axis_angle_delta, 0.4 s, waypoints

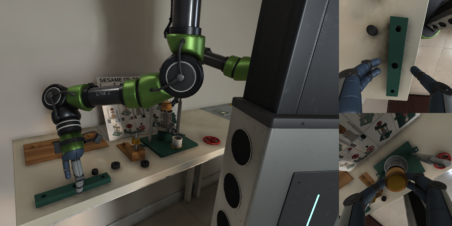R 441 166 1010, 0 0 -100, -4 -100 0, 41, tips 0 -29 145, 12 29 147, -12 29 147. L 112 473 858, 0 -1 -100, -89 -46 0, 64, tips 0 41 145, 12 -40 147, -12 -40 147. Base. Camera -403 313 1242, 93 -18 -31, -17 -98 8

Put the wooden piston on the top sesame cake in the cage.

right position: -0.1 0.1 -1.1; rotation: -0.94 -0.34 0.02 0.5; gripper: 2.7; thumb: 0.0 0.9 -0.2; index: 0.0 -0.9 -0.1; middle: 0.0 -0.7 -0.2
left position: 0.0 0.0 0.0; gripper: 6.5; thumb: 0.0 0.0 0.0; index: 0.0 -0.1 0.0; middle: 0.0 0.0 0.0
base: 0.0 0.0 0.0
